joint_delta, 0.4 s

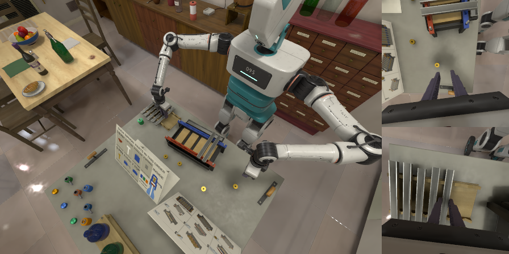R joints 91 56 -120 87 92 -60 25, 476 -371 30, 0 0 -100, -10 99 0, 21. L joints 105 58 -108 108 -84 83 -28, 440 285 193, 0 -1 -100, -97 -24 0, 33. Torso joints 398. Base. Camera 755 276 986, -31 -40 -86, -73 68 -5

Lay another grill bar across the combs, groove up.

R576510502561513437533479 L500501500500500500500500 B500500500
